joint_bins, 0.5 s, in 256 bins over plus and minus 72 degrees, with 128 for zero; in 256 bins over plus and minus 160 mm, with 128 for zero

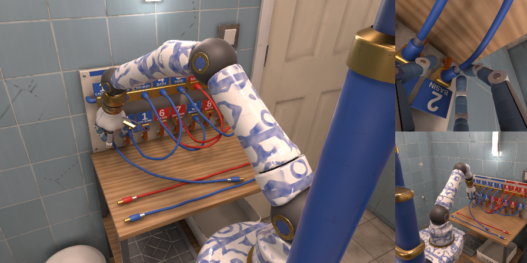R joints -6 46 18 76 -22 42 -69, 680 179 91, 34 7 -94, -17 98 1, 33, tips 0 -48 144, 11 6 146, -11 7 146. Torso joints 462. Base. Camera -172 389 675, 71 -46 -54, -52 -85 4

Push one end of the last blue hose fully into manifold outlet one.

128 128 128 128 128 128 128 51 128 130 128 128 128 128 128 128 128 128 128 128 128
